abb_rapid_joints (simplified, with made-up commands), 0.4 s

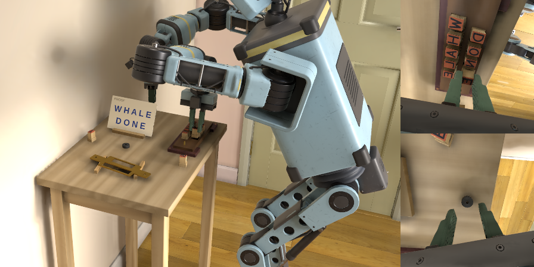R joints 125 15 -106 83 -82 77 -130, 545 -51 60, 0 -1 -100, 29 -96 1, 39. L joints 129 19 -108 128 -89 82 16, 335 83 60, 1 17 -99, -100 1 -1, 18. Torso joints 379. Base. Camera -129 1587 863, 25 -85 -46, -95 -31 5
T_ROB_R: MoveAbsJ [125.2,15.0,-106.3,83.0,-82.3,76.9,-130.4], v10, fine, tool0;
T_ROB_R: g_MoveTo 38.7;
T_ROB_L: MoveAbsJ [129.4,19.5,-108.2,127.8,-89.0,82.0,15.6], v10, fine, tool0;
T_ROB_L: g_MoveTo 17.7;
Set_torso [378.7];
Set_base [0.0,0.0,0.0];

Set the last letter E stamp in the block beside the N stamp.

T_ROB_L: MoveAbsJ [128.4,18.9,-109.1,127.1,-90.3,81.6,15.8], v30, fine, tool0;
T_ROB_L: g_MoveTo 11.8;
Set_base [0.0,0.2,0.0];
